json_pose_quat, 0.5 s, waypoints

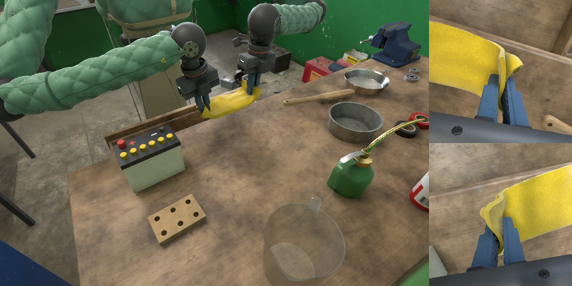R 605 -52 964, 0 12 -99, -4 99 12, 8. L 598 128 964, 1 -13 -99, -4 99 -13, 7. Base. Camera 1150 -291 1396, -64 31 -70, 48 88 -5
{"right": {"position": [0.605, -0.052, 0.964], "rotation": [0.002, -0.020, 0.998, 0.061], "gripper": 0.008}, "left": {"position": [0.598, 0.128, 0.964], "rotation": [0.004, -0.022, 0.998, -0.063], "gripper": 0.007}, "base": [0.000, 0.000, 0.000]}

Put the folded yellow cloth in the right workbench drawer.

{"right": {"position": [0.492, -0.070, 0.934], "rotation": [0.002, 0.002, 0.998, 0.063], "gripper": 0.004}, "left": {"position": [0.494, 0.105, 0.934], "rotation": [-0.001, -0.001, 0.998, -0.061], "gripper": 0.005}, "base": [0.000, 0.001, 0.000]}
